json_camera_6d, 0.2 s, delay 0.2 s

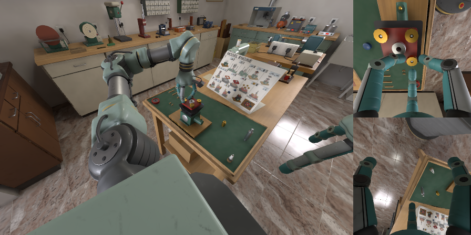R 309 104 244, 0 71 70, -52 -60 61, 142, tips 0 -82 147, 71 41 147, -71 41 147. L 41 -101 610, 0 71 70, -32 67 -67, 31, tips 0 23 146, 21 -12 147, -21 -11 147. Base. Head 59 45. Camera 538, 0 -71 -70
{"right": {"position": [0.309, 0.104, 0.244], "rotation": [-0.854, 0.366, -0.370, -0.520, -0.600, 0.607], "gripper": 0.142, "thumb": [0.000, -0.082, 0.147], "index": [0.071, 0.041, 0.147], "middle": [-0.071, 0.041, 0.147]}, "left": {"position": [0.041, -0.101, 0.610], "rotation": [0.947, 0.225, -0.231, -0.322, 0.666, -0.673], "gripper": 0.031, "thumb": [0.000, 0.023, 0.146], "index": [0.021, -0.012, 0.147], "middle": [-0.021, -0.011, 0.147]}, "base": [0.000, 0.000, 0.000], "head": [1.022, 0.779]}

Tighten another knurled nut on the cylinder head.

{"right": {"position": [0.309, 0.104, 0.244], "rotation": [-0.854, 0.366, -0.370, -0.520, -0.601, 0.607], "gripper": 0.142, "thumb": [0.000, -0.082, 0.147], "index": [0.071, 0.041, 0.147], "middle": [-0.071, 0.041, 0.147]}, "left": {"position": [0.049, -0.106, 0.595], "rotation": [0.995, -0.073, 0.068, 0.099, 0.698, -0.709], "gripper": 0.031, "thumb": [0.000, 0.024, 0.146], "index": [0.020, -0.012, 0.147], "middle": [-0.021, -0.011, 0.147]}, "base": [0.000, 0.000, 0.000], "head": [1.021, 0.779]}
